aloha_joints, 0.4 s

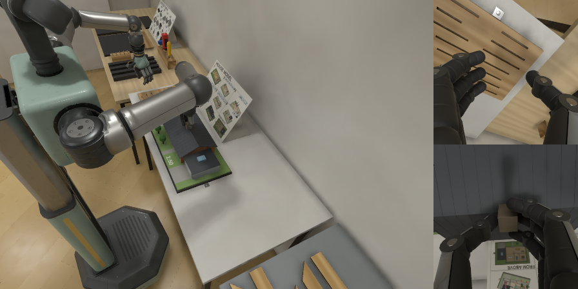R joints 96 -2 -111 79 -69 9 89, 524 65 128, 2 1 -100, 13 99 2, 23, tips 0 -18 145, 23 10 145, 0 22 148, -23 10 145. L joints 103 75 -112 96 -81 2 41, 464 501 163, 0 0 -100, -33 94 0, 53, tips 0 36 145, 23 -34 147, 0 -34 147, -23 -34 147. Torso joints 809. Base. Camera 81 -763 995, 41 54 -73, 83 -55 7
[1.805, 1.306, -1.953, 1.682, -1.409, 0.040, 0.709, 0.42, 0.000, 0.036, 0.145, 0.023, -0.034, 0.147, 0.000, -0.034, 0.147, -0.023, -0.034, 0.147, 1.674, -0.036, -1.942, 1.373, -1.202, 0.154, 1.551, 0.18, 0.000, -0.018, 0.145, 0.023, 0.010, 0.145, 0.000, 0.022, 0.148, -0.023, 0.010, 0.145, 0.809, 0.000, 0.000, 0.000]

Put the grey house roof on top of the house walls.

[1.806, 1.306, -1.953, 1.683, -1.409, 0.039, 0.710, 0.42, 0.000, 0.037, 0.145, 0.023, -0.034, 0.147, 0.000, -0.034, 0.147, -0.023, -0.034, 0.147, 1.713, -0.020, -1.910, 1.403, -1.237, 0.177, 1.561, 0.33, 0.000, -0.030, 0.145, 0.023, 0.027, 0.147, 0.000, 0.030, 0.147, -0.023, 0.027, 0.147, 0.809, 0.000, 0.000, 0.001]
